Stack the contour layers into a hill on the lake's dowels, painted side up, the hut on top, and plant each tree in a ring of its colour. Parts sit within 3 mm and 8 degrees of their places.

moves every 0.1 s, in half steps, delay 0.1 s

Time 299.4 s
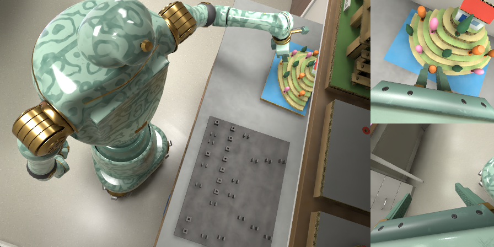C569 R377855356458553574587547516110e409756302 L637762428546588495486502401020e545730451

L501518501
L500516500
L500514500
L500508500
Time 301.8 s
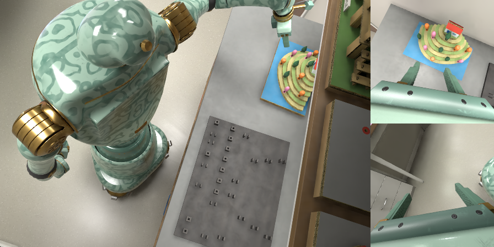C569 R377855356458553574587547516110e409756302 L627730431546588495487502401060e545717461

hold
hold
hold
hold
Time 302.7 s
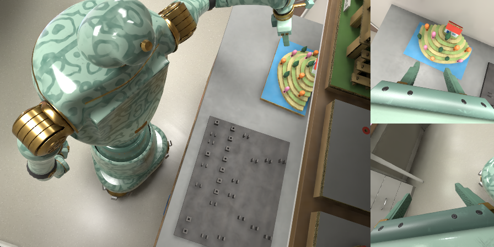C569 R377855356458553574587547516110e409756302 L627729431546589495487502401060e545717461

done
